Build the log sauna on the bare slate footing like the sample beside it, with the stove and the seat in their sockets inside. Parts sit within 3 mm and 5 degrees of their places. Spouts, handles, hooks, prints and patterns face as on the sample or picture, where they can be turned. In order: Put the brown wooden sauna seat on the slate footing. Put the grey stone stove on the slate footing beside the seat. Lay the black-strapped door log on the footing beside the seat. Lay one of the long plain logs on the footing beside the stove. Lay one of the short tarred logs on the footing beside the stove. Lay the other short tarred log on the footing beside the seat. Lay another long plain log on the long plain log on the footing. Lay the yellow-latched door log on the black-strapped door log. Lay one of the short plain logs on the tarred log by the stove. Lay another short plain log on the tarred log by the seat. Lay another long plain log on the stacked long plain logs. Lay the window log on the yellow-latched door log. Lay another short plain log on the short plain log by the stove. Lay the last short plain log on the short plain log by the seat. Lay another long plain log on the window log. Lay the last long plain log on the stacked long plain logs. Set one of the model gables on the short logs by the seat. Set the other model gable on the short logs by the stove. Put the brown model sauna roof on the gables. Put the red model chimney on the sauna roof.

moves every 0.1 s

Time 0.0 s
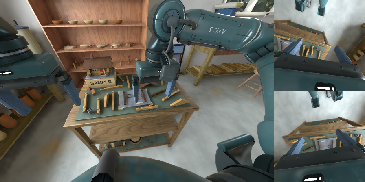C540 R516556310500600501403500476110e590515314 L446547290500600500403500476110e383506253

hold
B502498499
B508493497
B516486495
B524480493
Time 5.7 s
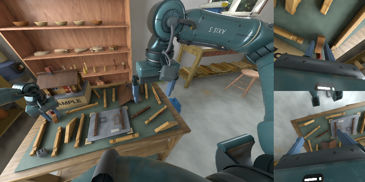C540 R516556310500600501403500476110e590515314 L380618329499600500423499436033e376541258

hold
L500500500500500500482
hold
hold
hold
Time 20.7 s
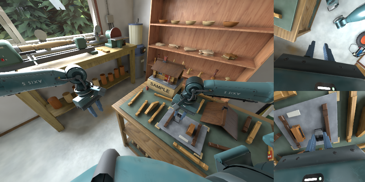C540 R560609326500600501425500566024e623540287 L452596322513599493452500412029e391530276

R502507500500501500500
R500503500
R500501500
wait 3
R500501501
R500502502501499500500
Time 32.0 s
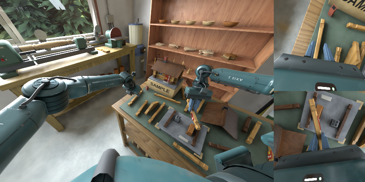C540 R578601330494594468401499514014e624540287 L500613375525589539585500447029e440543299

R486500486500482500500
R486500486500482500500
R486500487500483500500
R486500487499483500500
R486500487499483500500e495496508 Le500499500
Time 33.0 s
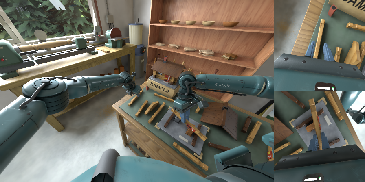C540 R562602315517595472415500447014e618540295 L500613375525589539585500447029e440543299

R486508488499483500500
R488512490499483500500
R490514491500485500500
R493513494500489500500
R496512496500493501500
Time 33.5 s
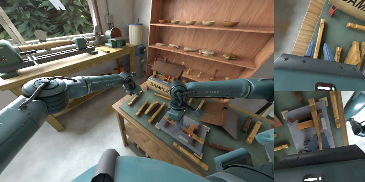C540 R557609311525594477432500427014e613542301 L500613375525589539585500447029e440543299

R498509498
R500505500500499500500e499497502
Re498496502
hold
hold
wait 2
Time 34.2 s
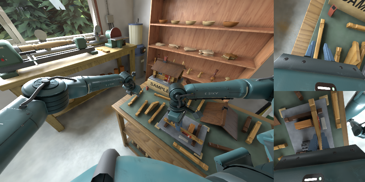C540 R557611310525594478433500425014e613541302 L500613375525589539585500447029e440543299

R499500499 L499503500500499500500
R498501499501500500500 L498506501
R498502499 L499510501
R499504499 L499512500
R499506500 L499510500
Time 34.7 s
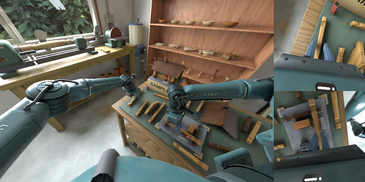C540 R556612310525595479433501425014e612542302 L499617375524589540585500448029e441546298

R499507500 L499508500
R500506500 L500506500
R501505500 L500504500500500500481
R500504500
R500503500500500500510
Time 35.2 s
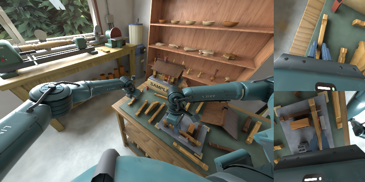C540 R556615310525595479433501425015e612543303 L499620375524589540585500447015e441547298

R500502500500500500509
hold
hold
L500500500500500500495
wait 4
R500496500 L500496500
R500492500 L499490499
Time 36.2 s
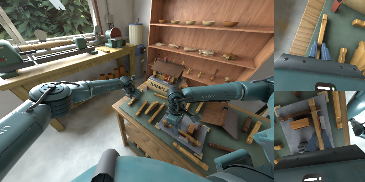C540 R556615310525595479433501425023e612543303 L499619375524589540585500447014e441547298

R500487500 L494481494500504500500
R500482500 L488475489499508500500
R500478500 L480468482499511500500
R500476500 L474466475500514500500e454473490
R500478500 L469471470500516500500
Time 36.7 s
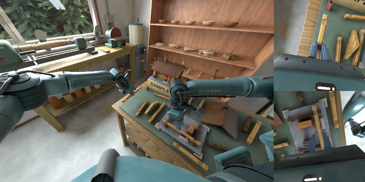C540 R556606310525595479433500425023e613540301 L492606369529589536577500437014e425536296

R500482501 L467478468499516501500
R500487501 L470487471499515500500
R500492500 L475495476499514500500
R500496500 L482499483499511500500
L490500490500507500500
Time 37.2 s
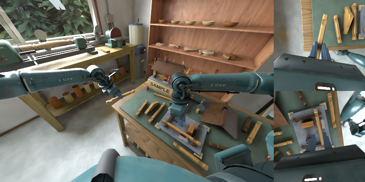C540 R556598310525595479434500425023e614538301 L476597353538589526556500417014e405533287

L495500495
hold
hold
hold
hold
B500500498
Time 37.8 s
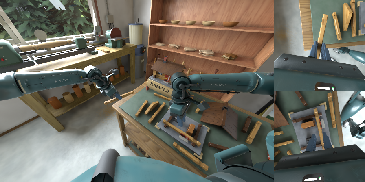C540 R556598310525595479434500425023e613538301 L475597352539589525553500415014e403533286

B500500491
B500500481
B501500471
B501499462
B501499454
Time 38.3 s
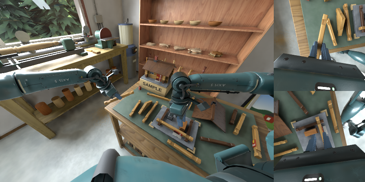C540 R556598310525595479434501425023e612538303 L475598352539589525553500415014e402533284

B501500446
B501500440
B501499433
B501499428
B501499424
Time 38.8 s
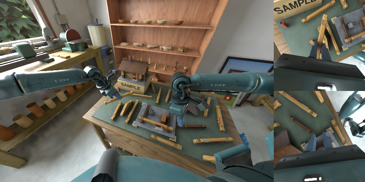C540 R556598310525595479434500425023e611538304 L475598352539589525553500415014e401533283

L500500500 B501499423
B501499422
B501500421
B501500424
B501499427
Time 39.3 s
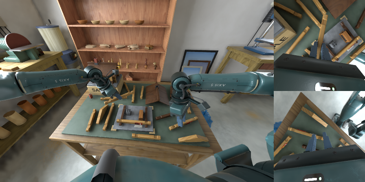C540 R556598310525595479434500425023e611538304 L475598352539589525553500415014e401533284

B501499430
B501499435
B501500441
B501500449
B501500456
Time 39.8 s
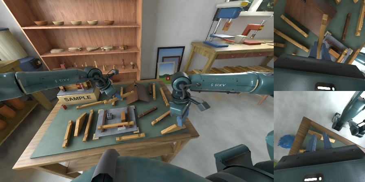C540 R556598310525595479434500425023e612538303 L475598352539589525553500416014e402533285

B501499464
B500499473
B500500483
hold
hold
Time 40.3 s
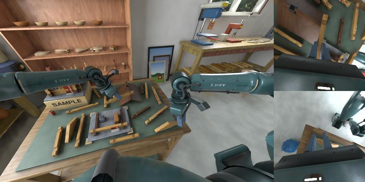C540 R556598310525595479434500425023e613538301 L475598352539589525553500416014e403533286

R500500500
hold
hold
L497497498500502500500
L494494494500504500500
L489496489500507500500
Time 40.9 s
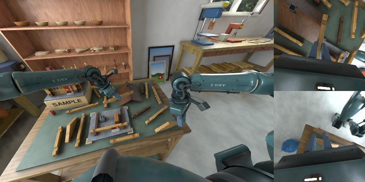C540 R556598310525595479434500425023e613538301 L474596351539589524551500414014e401533285

L484502484500509500500
L479509480499511500500
L477515477499512500500
L478521478500512500500
L482525482500511500500
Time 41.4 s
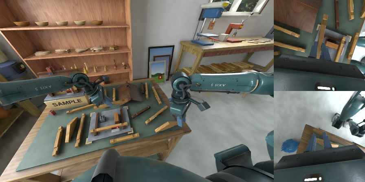C540 R556598310525595479434500425023e614538301 L463602340543589515532500405014e391538277

L487524488499508500500
L492520493499505500500
L496514497
L499509499
hold
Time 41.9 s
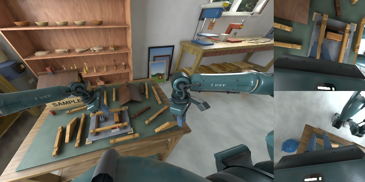C540 R556598310525595479434500425023e614538301 L459612336545589510524499403014e389544275

hold
hold
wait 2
L500501500501500500500
L500503500
L500506500
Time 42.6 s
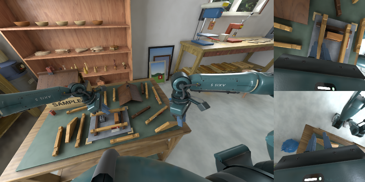C540 R556598310525595479434500425023e613538301 L459613336545589511524500403014e389544275

L500508500
L500508500
L500506500
L500504500
L500503500500500500510
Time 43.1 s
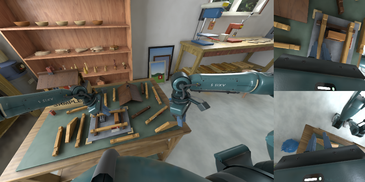C540 R556598310525595479434500425023e613538301 L459616336545589511524500403014e389546275

L500501500500500500505
hold
L500500500
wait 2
L500497500
L500494500500499501500
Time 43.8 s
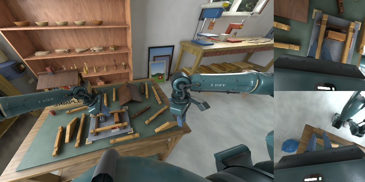C540 R556598310525595479434500425023e614538301 L459616336544589511524500403019e389546275

L500489501500498502500
L501485501499496503508e501485502
L507485501498494505500e506482507
L516487501498492506500e514481513
L528492501498492506500e523484520
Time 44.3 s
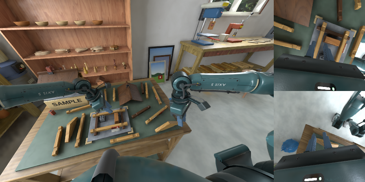C540 R556597310525595479434500425023e614537301 L464608337536593513535500406027e392537279

L537497502497492507500
L545500503497491507500
L549501502497491506500
L551500502497491506500
L548501502497491506500
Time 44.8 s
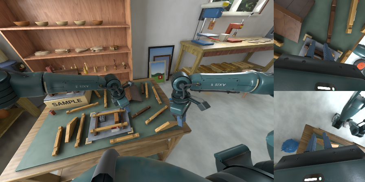C540 R556598310525595479434501425023e613538301 L489608338521597512550500413027e415533293

L543503502497491505500
L536506501497492505500
L525509501498495504500
L514510501499497502500
L506508500
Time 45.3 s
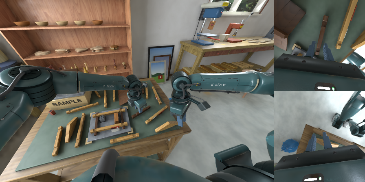C540 R556598310525595479434501425023e613538301 L504612339513599510559501419027e435535298

L502506500
hold
hold
hold
L499502500
L499506500
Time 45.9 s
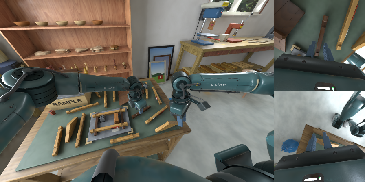C540 R556598310525595479434500425023e614538301 L504613339513599510559501419027e436536298

L499509499
L500511500
L500511500
L500509500
L500505500
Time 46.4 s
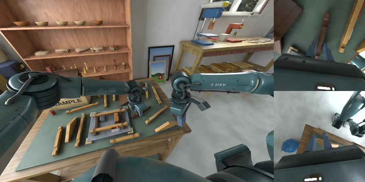C540 R556598310525595479434500425023e614538301 L504619339513599510559501419027e437539298

L500503500
hold
hold
L500500500500500500483
hold
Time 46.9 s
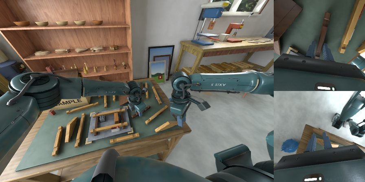C540 R556598310525595479434500425023e614538301 L504620339513599510559501419023e437539298

hold
hold
hold
L500500500499499500495
hold
L500500500500500500500
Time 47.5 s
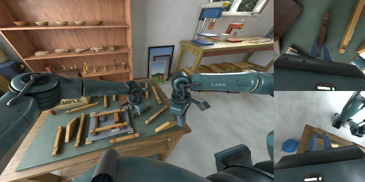C540 R556598310525595479434500425023e614538301 L504620339513599510559500420014e437539298

hold
R499500501
R498498505501501501500 L500498500500498500500
R495496510502503502500 L500495500500495500500
R490495519504507504500 L497490499500491500500
R485497528505509505500 L493486497500488500500
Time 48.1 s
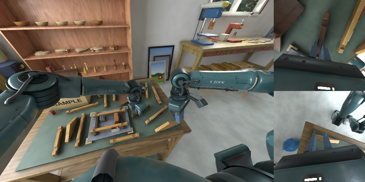C540 R553596315520596481429501429023e613537302 L503617339512599511565500424014e436537298

R482499536506510506500 L486483495500486500500
R479500542507511506500e488496512 L480482492500484500500
R478500544508511506500 L474482490500484500500e477477493
R478500545508511506500 L469484488500484500500
R478500546509511505500 L466488487499483500500
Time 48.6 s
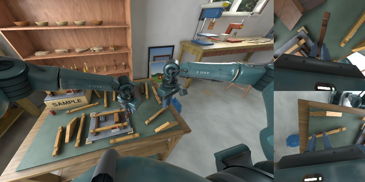C540 R542596338506599490416500445023e605536309 L491608334509598515585501447014e425527295

R478501546509511505500 L464492487499483500500
R478501546509511505500 L464495487500484500500
R479500546509511504500 L465497486500484500500
R479502546509511504500 L465499486500483501500
R479505546510511504500 L464500486499483501500
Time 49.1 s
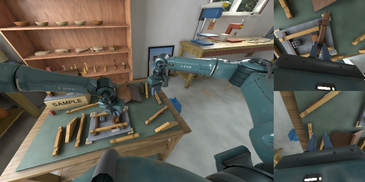C540 R531596363497600506407500464023e593538317 L472605326503598517597501477014e409521287

R479508546510511503500 L464500486500484500500e477492483
R479511547510511503500 L464501485500484500500
R479515546510511502500 L466501486500484500500
R480517545510510502500 L468502488500484501500
R483519539510510502500 L472504489500486501500
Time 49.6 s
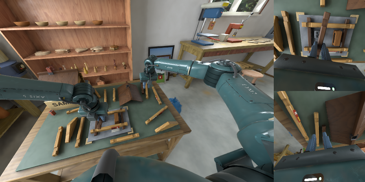C540 R519603389496597524401500484023e576542324 L453606319498598518600501508014e396518277

R487518533509510501500 L478506491499487500500
R491516523507507500500 L485508494500491500500
R494513513505504500500 L491509496500495500500
R498509506 L496507498500497500500
R499505502 L499504500
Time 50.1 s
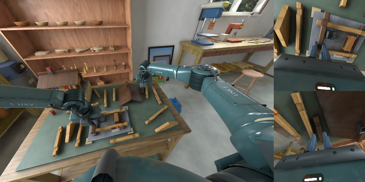C540 R515610400498594535400500496023e565547326 L445610315495598517597501523014e391520274

hold
hold
L500500500
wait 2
R500503499
R499506498500501501500 L500501501
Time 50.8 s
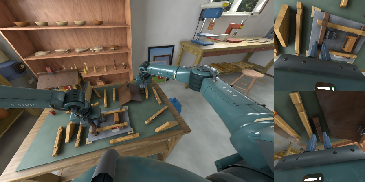C540 R515612400498594535400500496023e565548326 L445610316495598517597501523014e391521274

R499510498 L501502502
R500511499 L501504501
R500511500 L501505501
R500509500 L500507500
R500506500 L500507500
